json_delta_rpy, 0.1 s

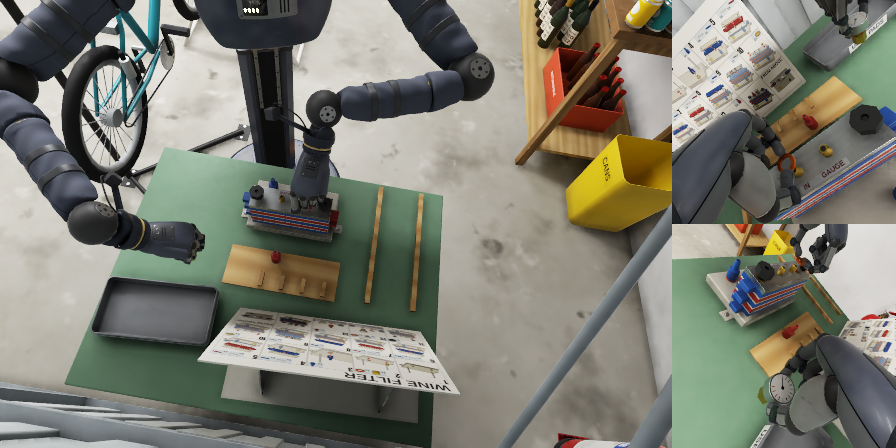R 511 -249 914, 0 0 -100, 0 100 0, 19, tips 15 24 124, 15 71 125, 6 45 63, -10 43 56, -22 42 51. L 445 14 935, -3 -1 -100, -91 42 2, 9, tips 18 -30 106, 18 -63 108, 7 -45 64, -10 -42 57, -22 -41 52. Camera 892 -66 1751, -41 16 -90, 21 97 8

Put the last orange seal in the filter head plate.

{"right": {"grip": 0.04}, "left": {"position": {"x": -0.4, "y": 0.7, "z": -1.4}, "grip": 0.00}}
